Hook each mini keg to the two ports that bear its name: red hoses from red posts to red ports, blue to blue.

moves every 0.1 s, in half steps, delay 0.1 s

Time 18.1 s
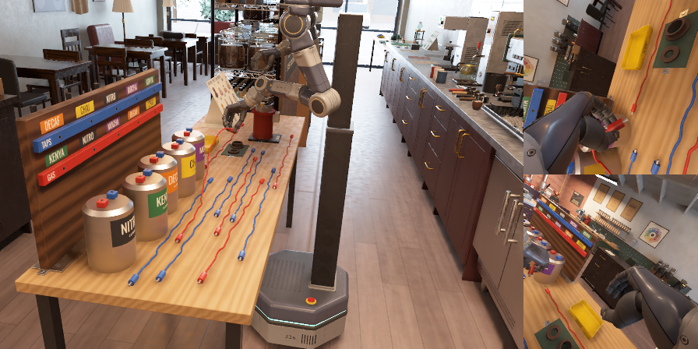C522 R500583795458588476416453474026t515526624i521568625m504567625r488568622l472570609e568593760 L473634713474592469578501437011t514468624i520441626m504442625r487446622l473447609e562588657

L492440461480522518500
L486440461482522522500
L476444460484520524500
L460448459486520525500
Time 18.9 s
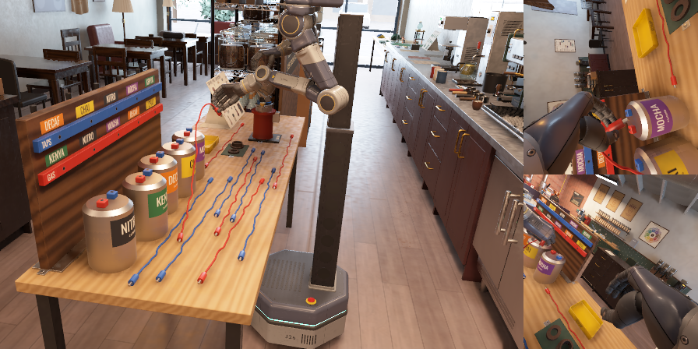C522 R500583795458588476416453474026t515526624i521568625m504567625r488568622l472570609e568593760 L457607695434564462552502414011t514468624i520441626m504442625r487446622l473447609e566584648

L433474468488514521500
L431488468486514521500t504470488i500519493m500509496r500503500
L431504472486514523500
L442530481488508525500
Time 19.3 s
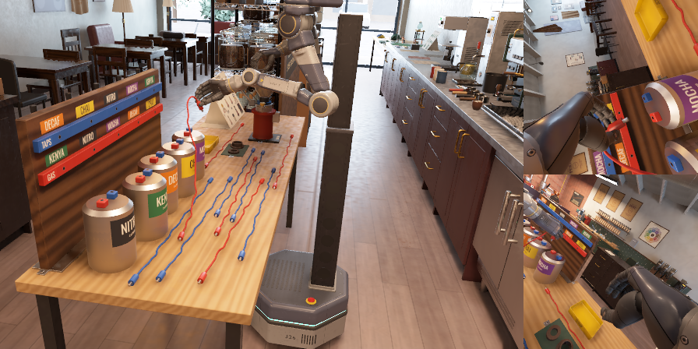C522 R500583795458588476416453474026t515526624i521568625m504567625r488568622l472570609e568593760 L441601688420549465541502409011t514468624i521441626m504442626r487447622l473447609e559588647

L457552490488504523500
L473548494490504517500t503470487i498520492m501510496r500503499l500501500
L484532499493502511500
L494516501
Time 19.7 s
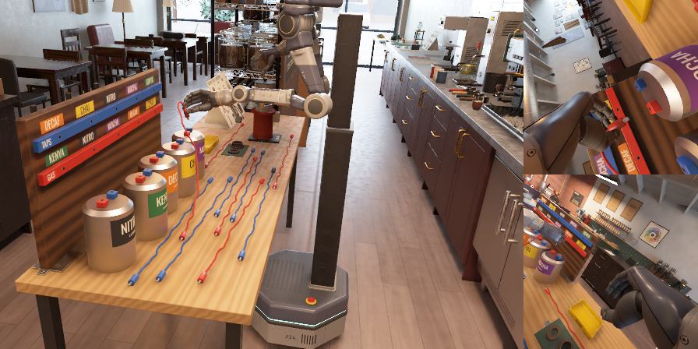C522 R499583795458588476416453474026t515526624i521568625m504567625r488568622l472570609e568593760 L430609685412532466536500407011t515467624i522441626m503442626r487447623l473447609e555590648

hold
hold
L502500498
L502502498500502502500
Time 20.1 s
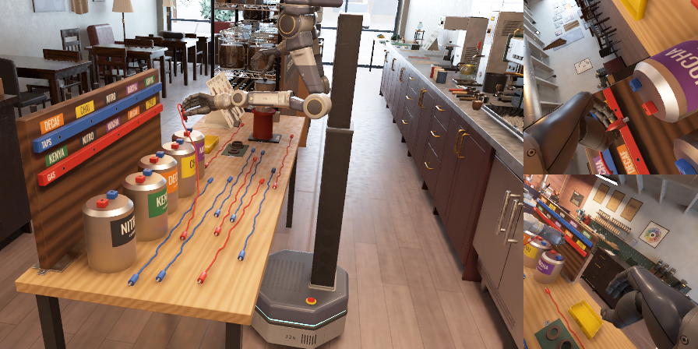C522 R500583795458588476416453474026t515526624i521568625m504567625r488568622l472570609e568593760 L429611685411530466536500407011t515467624i522441626m504442626r487448622l473448609e554590650

L504510500497500508500
L508518501493500517500
L508520503494500521500
L511520505494500519500
